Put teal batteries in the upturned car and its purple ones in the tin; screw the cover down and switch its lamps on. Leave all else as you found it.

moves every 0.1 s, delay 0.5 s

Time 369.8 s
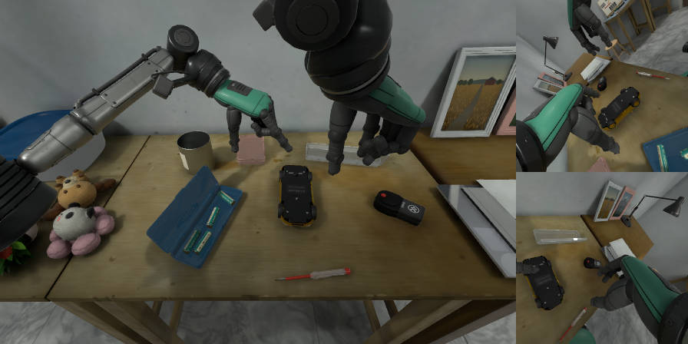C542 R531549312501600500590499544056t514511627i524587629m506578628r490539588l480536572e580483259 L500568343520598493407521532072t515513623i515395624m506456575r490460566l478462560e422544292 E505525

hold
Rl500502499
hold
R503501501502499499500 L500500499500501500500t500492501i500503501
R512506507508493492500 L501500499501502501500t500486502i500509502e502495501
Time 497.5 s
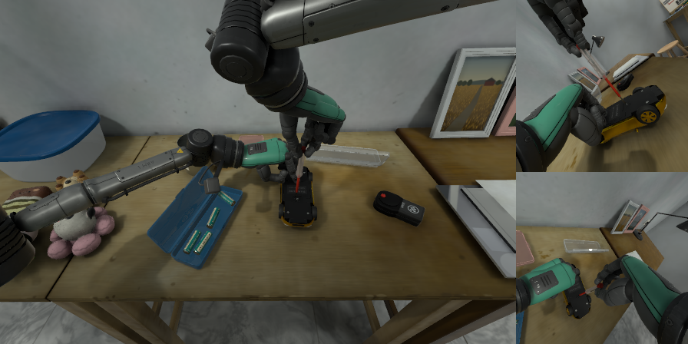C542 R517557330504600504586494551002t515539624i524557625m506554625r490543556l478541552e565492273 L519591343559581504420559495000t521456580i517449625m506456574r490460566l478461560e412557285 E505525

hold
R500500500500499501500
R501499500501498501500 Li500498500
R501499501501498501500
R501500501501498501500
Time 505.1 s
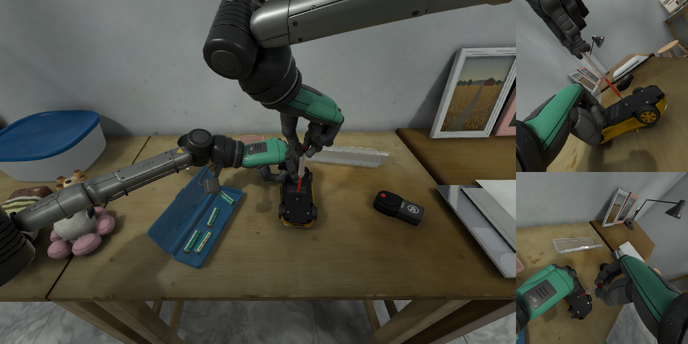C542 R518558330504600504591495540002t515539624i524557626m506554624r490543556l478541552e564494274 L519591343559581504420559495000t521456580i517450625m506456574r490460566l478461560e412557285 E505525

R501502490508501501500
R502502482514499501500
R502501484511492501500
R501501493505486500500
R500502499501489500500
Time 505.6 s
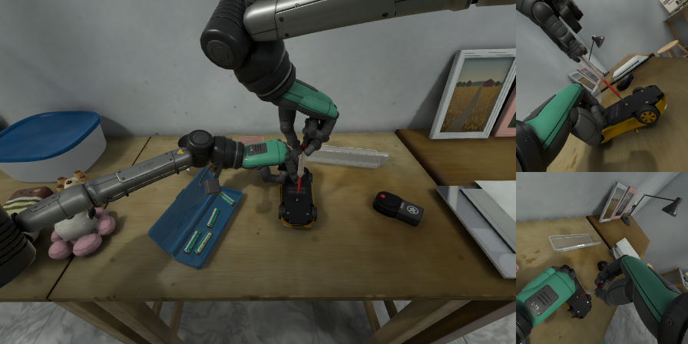C542 R518558333505600497594496534002t515539624i524557626m506554624r490543556l478541552e559496276 L519591343559581504420559495000t521456580i517449625m506456574r490460566l478461560e413558285 E505525

R500501502498495500500
R499501511492499499500
R499501519486501498500e483509509
R499502516488508499500e479509509
R499502507495513499500 Li500498500
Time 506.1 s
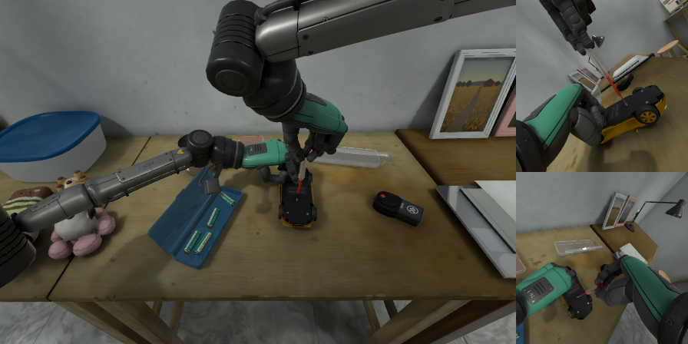C542 R518558328504599512589491544002t515539624i524557626m506554625r490543556l478541552e566492273 L519591343559581504420559495000t521456580i517449625m506456574r490460566l478461560e412558285 E505525

R499502500499511499500
R500501498501505500500
R502502490507501501500
R502502482514499501500
R501502484512492501500
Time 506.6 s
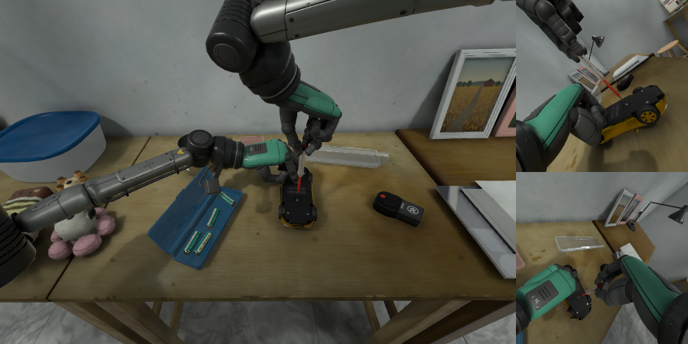C542 R518558333505600497591497541002t515539624i524557626m506554624r490543556l478541552e562495275 L519591343559581504420559495000t521456580i517449625m506456574r490460566l478461560e413558285 E505525

R500501492505487500500 Li499498500
R500501499500489500500
R500501502498495500500
R500501511492499499500
R499501519486501498500
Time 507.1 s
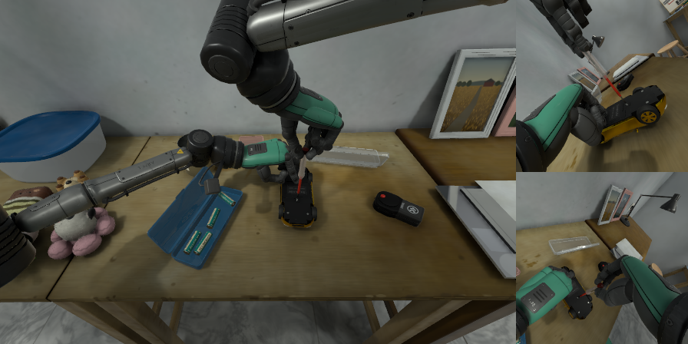C542 R518558329504599509593493535002t515539624i524557626m506554624r490543556l478541552e563493274 L519591343559581504420559495000t521456580i517450625m506456574r490460566l478461560e412558285 E505525

R498502516488508499500e479509509
R499502507495513499500
R499501500499511499500
R500502498501505500500
R501502490508501501500
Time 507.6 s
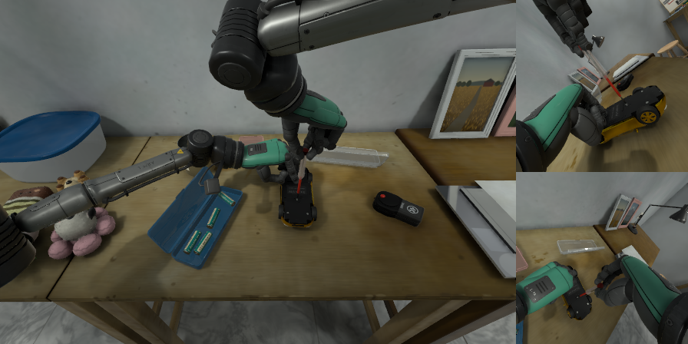C542 R518558330504600505588494546002t515539624i524557626m506554625r490543556l478541552e566493273 L519591343559581504420559496000t521456580i517450625m506456574r490460566l478461560e412558285 E505525

R503502482514499501500
R502502484511492501500
R501502493505487500500
R500501499501489500500
R499501502498495500500
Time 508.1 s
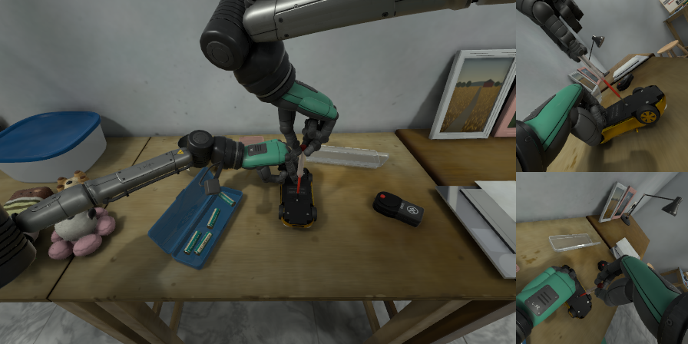C542 R518558333505600498594496534002t515539624i524557626m506554624r490543556l478541552e559496276 L519591343559581504420559495000t521456580i517450625m506456574r490460566l478461560e413558285 E505525

R499501511492499499500
R498501519486500498500
R499502516488504499500e483509508
R499502506495507500500 Li499497500
R500501495503506500500
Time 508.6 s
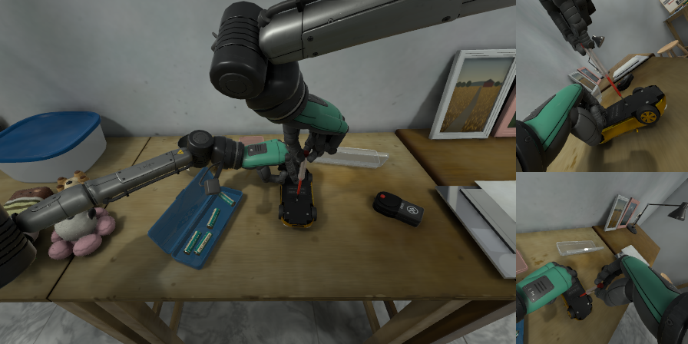C542 R518558328503599512589492546002t515539624i524557626m506554624r490543556l478541552e567492272 L519591343559580504420559495000t521456580i517450625m506456574r490460566l478461560e413558285 E505525

R501501490507502500500
R501501492506500501500
hold
hold
hold
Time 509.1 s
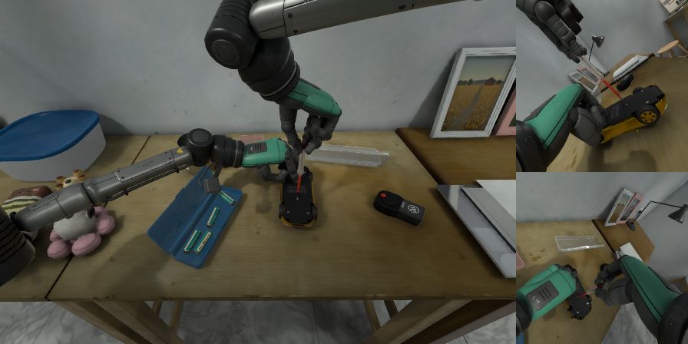C542 R518558332504600498591497541002t515539624i524557626m506554624r490543556l478541552e561494275 L519591343559580504420559495000t521456580i517450625m506456574r490460566l478461560e412557285 E505525

hold
R500502505496500499500
R499502510493500499500
R499502508493496499500
R499502503497493500500
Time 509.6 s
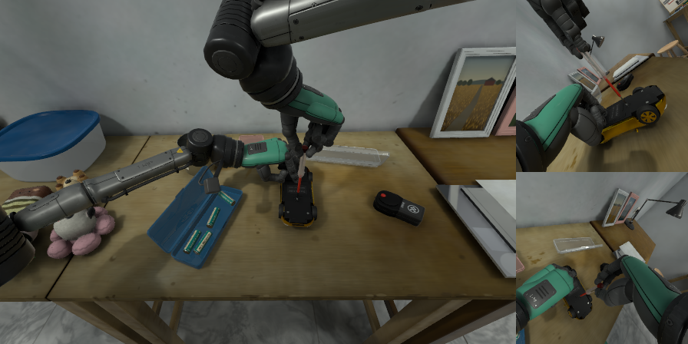C542 R518558330504600505591495541002t515539624i524557626m506554624r490543556l478541552e563493274 L519591343559581504420559495000t521456580i517449625m506456574r490460566l478461560e412557285 E505525

hold
R501501498501498501500
R501502490507499501500
R502502482513501501500e512486489
R502502484511507501500
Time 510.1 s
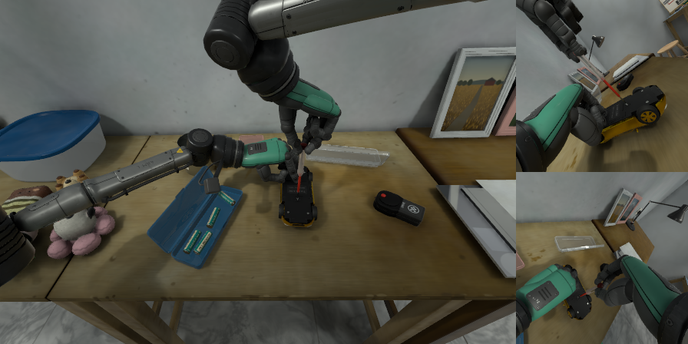C542 R518558332505600497590497544002t515539624i524557626m506554624r490543556l478541552e561494275 L519591343559580504420559495000t521456580i517449625m506456574r490460566l478461560e412557284 E505525

R501501493505514501500
R500502500501512501500
R499501502498505500500
R499501510492501499500
R499501518486499499500
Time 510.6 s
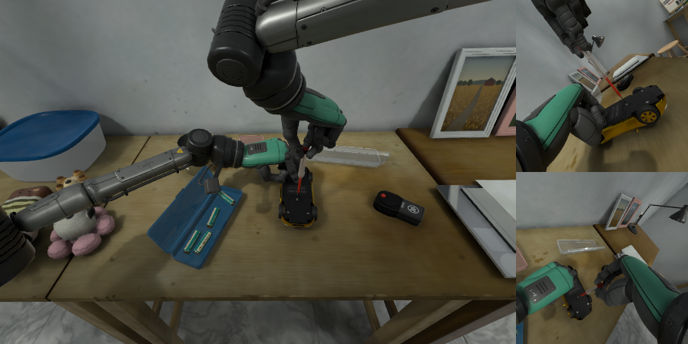C542 R518558329504599509589492545002t515539624i524557626m506554624r490543556l478541552e565492273 L519591343559581504420559495000t521456580i517449625m506456574r490460566l478461560e412558285 E505525

R499502516488492500500
R499502507495486500500 Li500498500
R500501501499488501500
R500501498501494500500
R501502490507499501500
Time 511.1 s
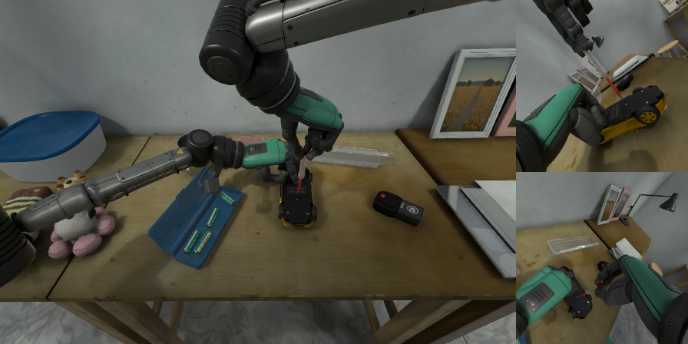C542 R518558330505600505594494534002t515539624i524557626m506554625r490543556l478541552e562493274 L519591343559581504420559496000t521456580i517450625m506456574r490460566l478461560e412558285 E505525

R501502482514501501500e511486489
R502501484511508502500 Li499498500
R501501492505514501500
R500502500500511501500
R499501503498505500500
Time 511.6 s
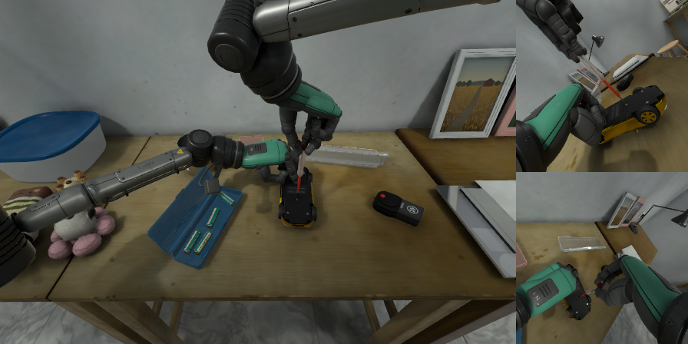C542 R518558332505600499588496547002t515539624i524557626m506554624r490543556l478541552e562494275 L519591343559581504420559495000t521456580i517450625m506456574r490460566l478461560e412558285 E505525

R500501511492501499500
R499501518486500499500t504510497m500499500
R498502516488496499500
R499502506495493500500 Li499497500
R500501496503494501500
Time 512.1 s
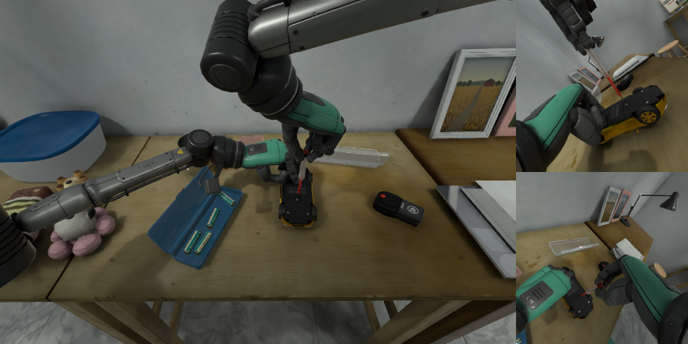C542 R518558328504599511594493534002t515539624i524557626m506554624r490543556l478541552e564491273 L519591343559580504420559495000t521456580i517450625m506456574r490460566l478461560e413558285 E505525

R502501490507497501500
R501501492506499500500
hold
hold
hold
